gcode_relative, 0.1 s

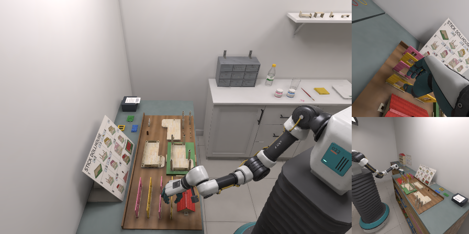R 574 -345 115, 6 -3 -100, 86 -50 7, 23, tips 15 28 124, 21 66 126, 4 66 125, -12 67 122, -28 69 109. Base. Camera 846 169 1119, -38 -67 -63, -87 49 0

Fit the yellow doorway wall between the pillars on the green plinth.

G91 G1 X0.0 Y0.4 Z-5.7 A0.0 B0.0 C0.0 S23.4
